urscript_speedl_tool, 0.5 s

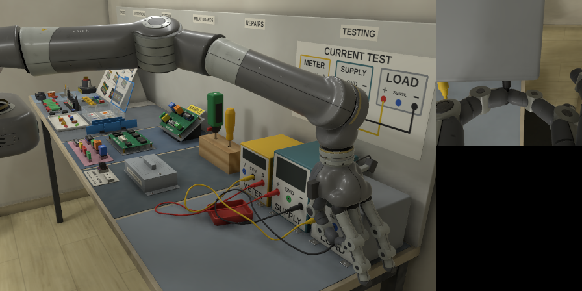R 235 445 656, 12 99 0, 47 -5 -88, 0, tips 0 -14 160, 30 96 175, 0 6 162, -30 96 176. Base. Camera 509, 0 35 94, 100 0 0

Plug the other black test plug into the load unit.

speedl(in_tool([-0.012, 0.002, -0.001, 0.00, 0.00, 0.00]), a=5)
rq_move(255)
set_thumb([0.000, 0.002, -0.001])
set_index([0.000, -0.002, 0.002])
set_middle([0.000, 0.000, 0.000])
set_ring([0.000, -0.003, 0.000])
set_base([0.000, 0.000, 0.002])
